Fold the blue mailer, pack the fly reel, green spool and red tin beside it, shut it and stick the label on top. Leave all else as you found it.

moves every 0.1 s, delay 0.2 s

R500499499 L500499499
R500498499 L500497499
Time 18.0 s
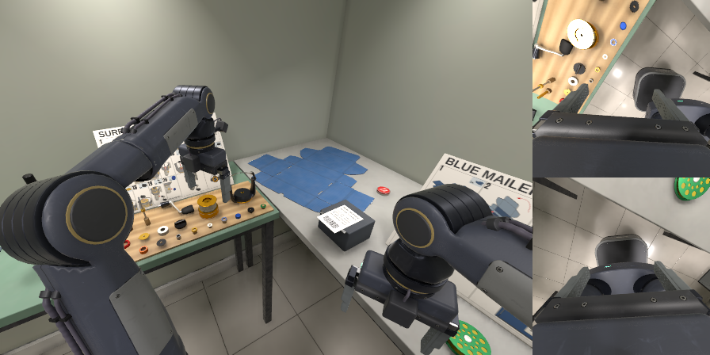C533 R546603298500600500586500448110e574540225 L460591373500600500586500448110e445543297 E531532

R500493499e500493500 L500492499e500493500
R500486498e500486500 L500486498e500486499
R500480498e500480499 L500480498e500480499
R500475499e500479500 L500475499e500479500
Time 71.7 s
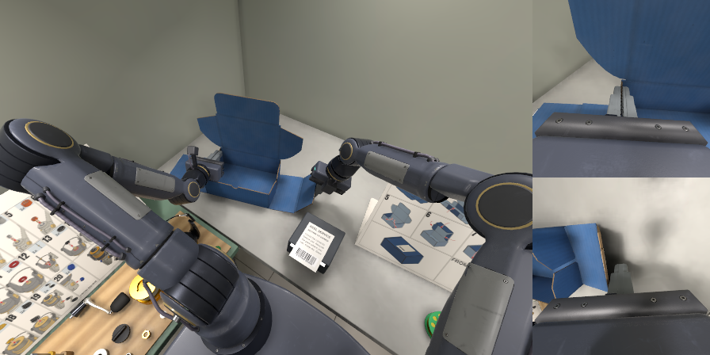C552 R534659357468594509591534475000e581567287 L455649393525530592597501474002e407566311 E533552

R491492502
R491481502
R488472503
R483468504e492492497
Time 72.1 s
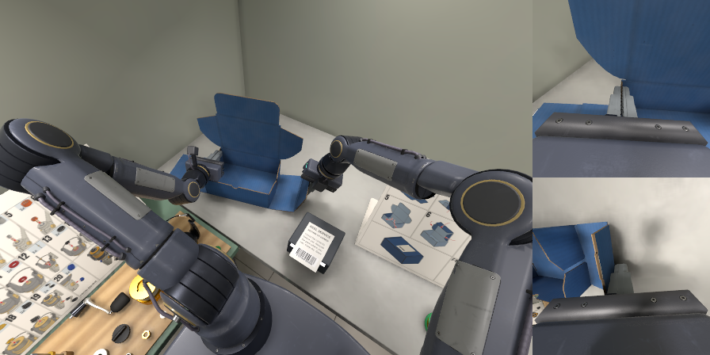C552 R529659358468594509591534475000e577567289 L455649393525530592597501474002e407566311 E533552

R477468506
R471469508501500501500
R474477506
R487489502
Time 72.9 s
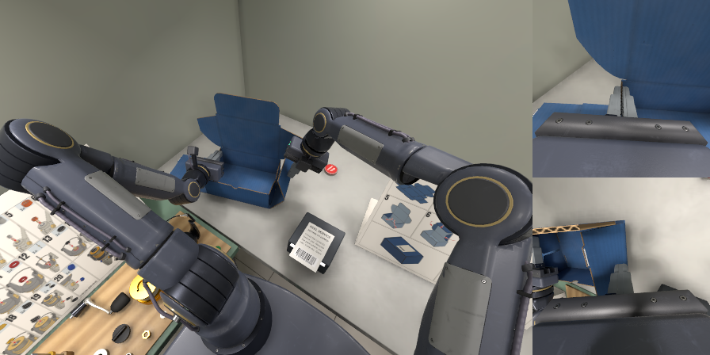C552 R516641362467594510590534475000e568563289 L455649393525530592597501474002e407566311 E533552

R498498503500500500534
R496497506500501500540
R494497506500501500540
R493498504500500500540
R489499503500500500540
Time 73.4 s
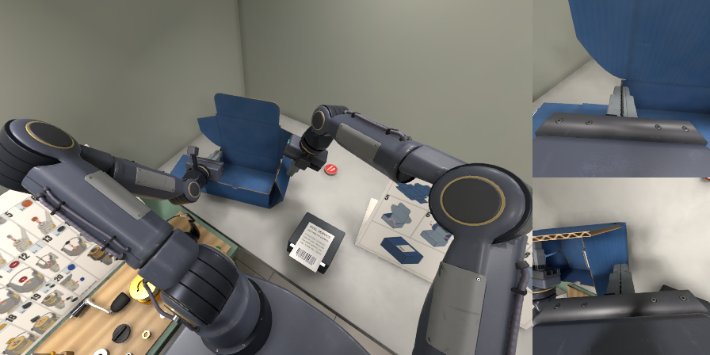C552 R515640363467594509590534474007e567564289 L455649393524530592597501474002e407566311 E533552

R485500503500500500536
R481503504
R479506505
R482512505501500502500
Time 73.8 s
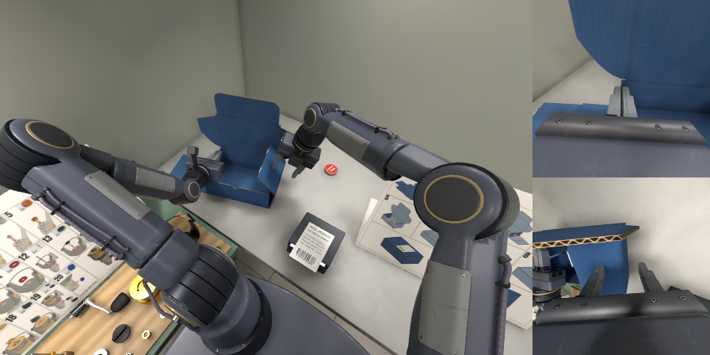C552 R511640365467594509590534474058e564566291 L455649393524530592597500474002e407566311 E533552

R485518504502500503500
R485520504501500503500
R483518504501500500500
R488517504504500494500
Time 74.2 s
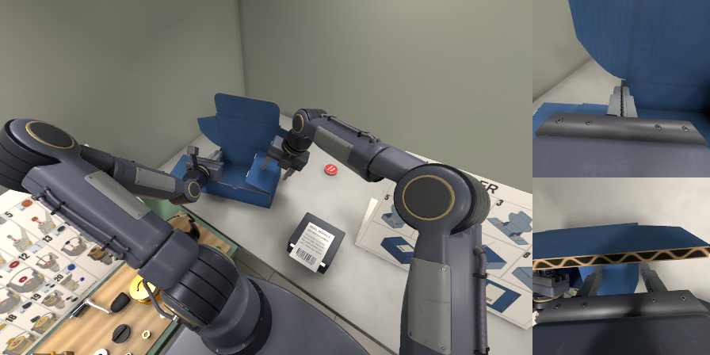C552 R503646367465593510589537475065e559570294 L455649393524530592597500474002e407566311 E533552

R496517504508501488500
R501515505511502485500
R501515506511502483500
R502513507511502483500
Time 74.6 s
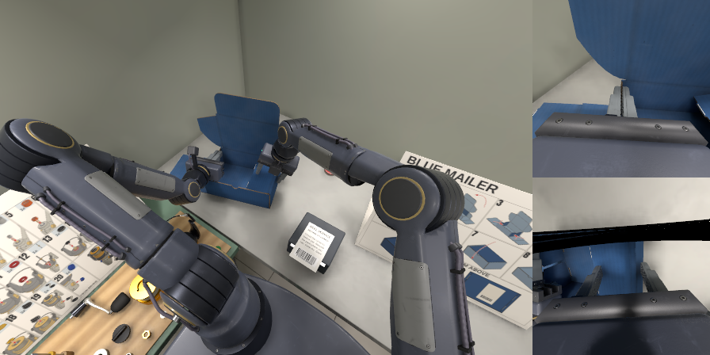C552 R499653370475595518593529476065e553572296 L455649393524530592597500474002e407566311 E533552

R502512507511503483479
R503511507511504484500
R503509506510504485460
R504506504507503491466
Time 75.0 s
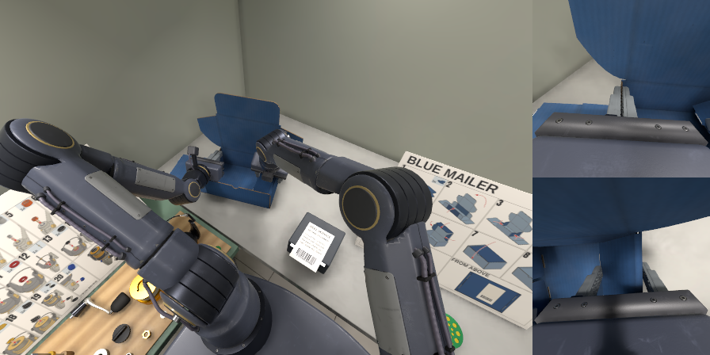C552 R500658373499594533597509476064e538569293 L455649393524530592597500474002e407566311 E533552

R504504501504501497490
R504503498501501500490
R508503497500501500490
R511502497500501500473
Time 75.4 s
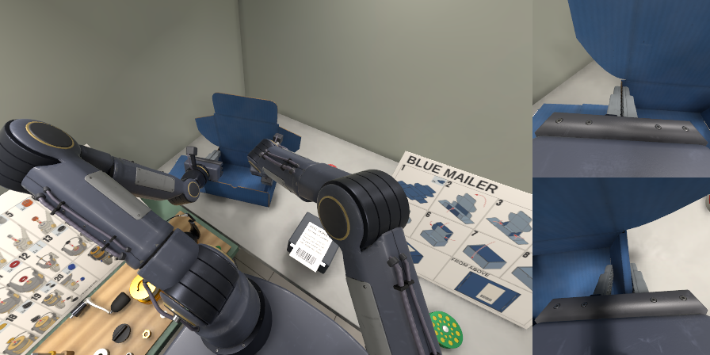C552 R503660374511591541596500473028e530569290 L454649394523530593597501476002e407567311 E533552

R510500497
R509500498500501499490
R504501499499500499492
R501502500500500499495
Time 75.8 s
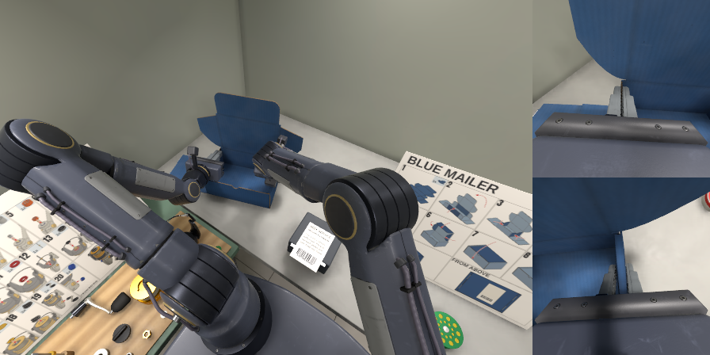C552 R506661373511590541596501473009e532567290 L455649394524530592597501474002e407567311 E533552

hold
R501502500500501500500
R501499500500501500484
R501499500
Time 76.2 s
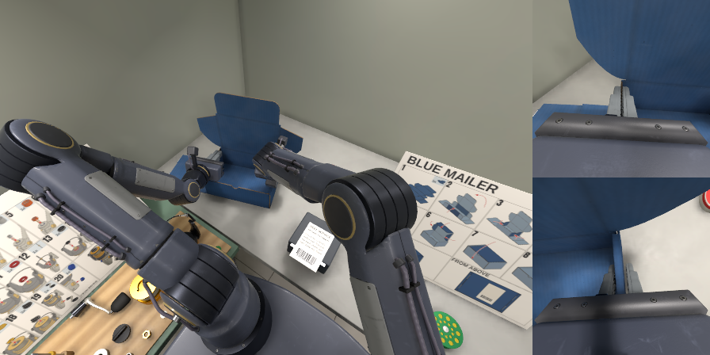C552 R506661373512590541596500473010e531567289 L455649393524530592597501474002e407567311 E533552

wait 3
R501502500500501500508
R501506500
R501509500
R501513500
R501516500
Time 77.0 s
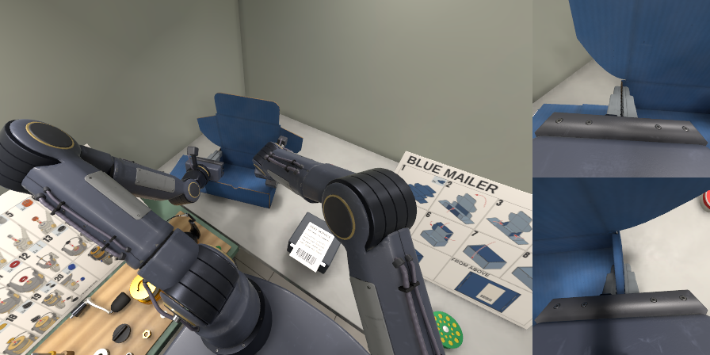C552 R507662373512590541596500473008e531567290 L455649394524530592597501474002e407567312 E533552

R501516500
R501516499500501500508
R501517499
R501517500500500500500
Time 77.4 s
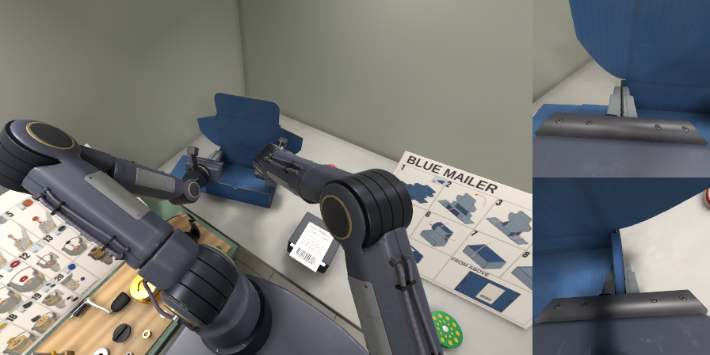C552 R506663373512590541596500473010e531568291 L455649394524530592597501474002e407567312 E533552

R501517500500500500510
R501517500501500500507
hold
R502515501
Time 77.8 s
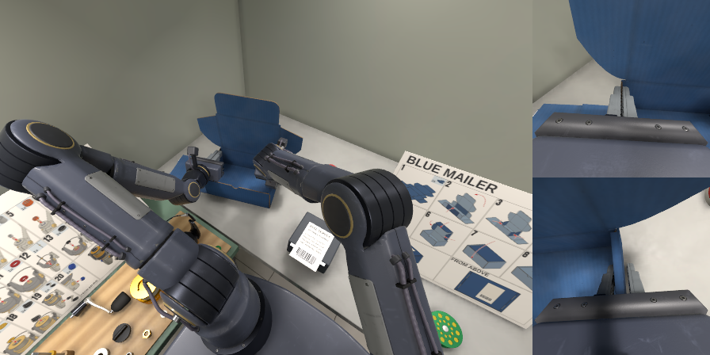C552 R506664373511591540596500473020e531569291 L455649394524530592597501474002e407567312 E533552

R502513501
R502504501
R502496501
R502494501
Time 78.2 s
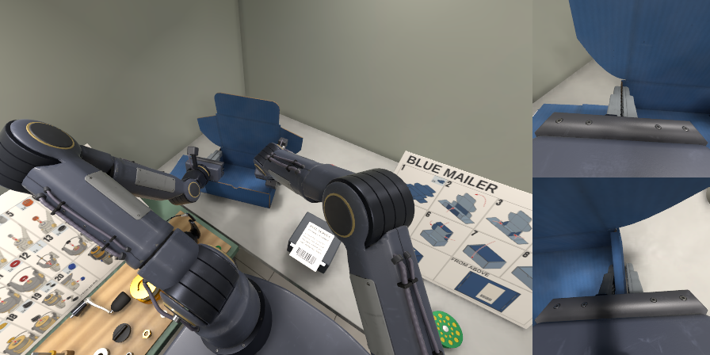C552 R506664373510591539596501473017e532569291 L455649394524530592597501474002e407567312 E533552

hold
hold
hold
R500499499500500500483 L501507499502501499520
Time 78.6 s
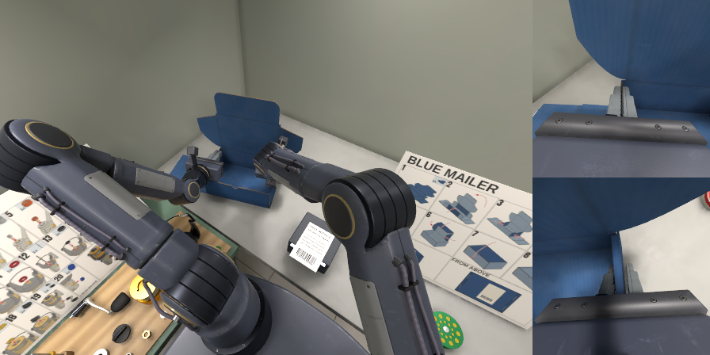C552 R507662373511591540596500473017e531568290 L455649393524530592597501474002e407566311 E533552

hold
hold
hold
L500506499503500498500
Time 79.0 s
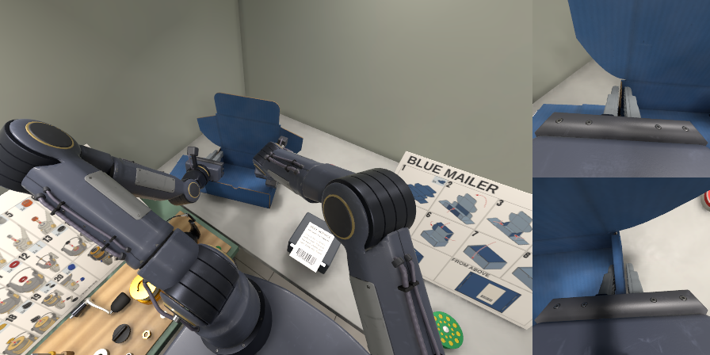C552 R507662373511591540596500473017e531568290 L455649393525530592596501474016e407567311 E533552

hold
L499505499
L499499498
L499490497
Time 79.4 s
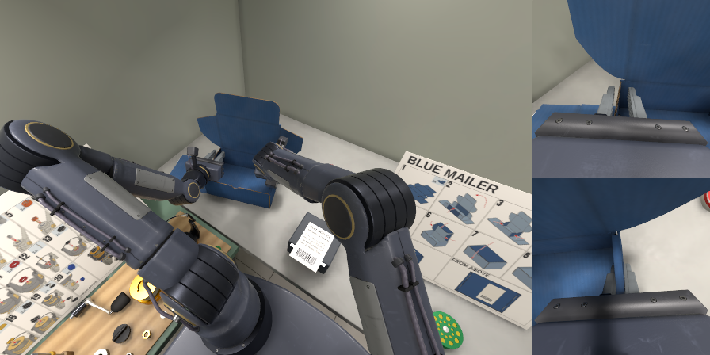C552 R507662373511591540596500473009e531568290 L455649393525529592596501473022e407567311 E533552

L498475495502500499500
R501500498 L498462494501501499478
R503500495501502500500 L498462493496503500500
R506500491500503500500 L497471494491505500500
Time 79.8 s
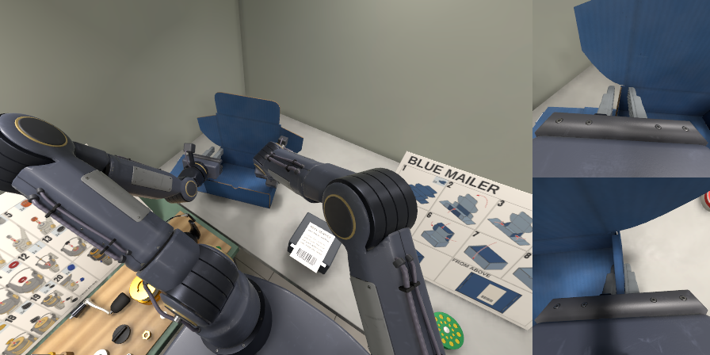C553 R507662372511591540596500473009e532567289 L455644392525529592596500474022e410561307 E533552

R506500490500503500500 L496485495487507501500e524475475
R505500490500503500500 L495495497486507501500
R505500490500503500500 L494499498487506501500
R506500489500503500500 L495499498487507501500e509493495
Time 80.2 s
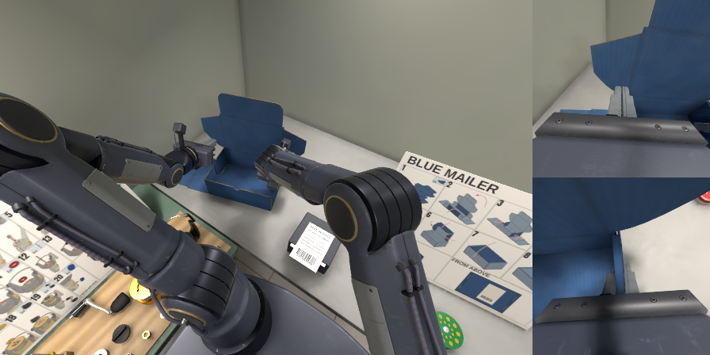C552 R509662370513591540595500469009e531565288 L453632390532541585594496466000e423545295 E533552

R507500489500503500500 L495499497487507501500e515492501
R507500488500503500500 L496500496486507501500e517492506
R507500487500503500500e501494495 L496500496485507501500e514495508
R509500485500504500500e500493494 L495499495483508501500e508498510
